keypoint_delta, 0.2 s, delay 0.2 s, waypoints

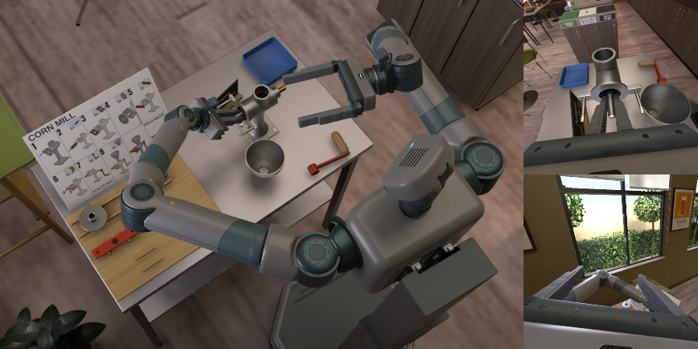R 121 1239 741, -97 9 -24, -21 27 94, 128. L -12 1746 981, 61 66 44, 58 0 -81, 16. Camera 1920, 3 91 41, 100 -4 0

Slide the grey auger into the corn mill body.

R500500499500500501500500501 L505499504493499511512499485
